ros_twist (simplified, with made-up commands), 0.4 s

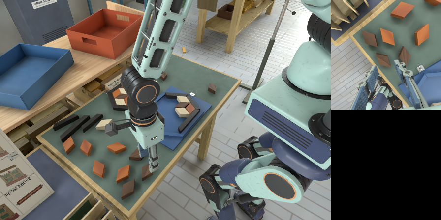R 216 409 779, -1 0 -100, 100 -9 -1, 49. Base. Camera -96 584 1343, 56 -43 -71, -61 -79 0

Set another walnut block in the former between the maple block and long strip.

twist: {linear: {x: -0.007, y: 0.015, z: 0.000}, angular: {x: 0.00, y: 0.01, z: 0.04}}
gripper: {position: 0.049}
cmd_vel: {linear: {x: 0.000, y: 0.000}, angular: {z: 0.000}}
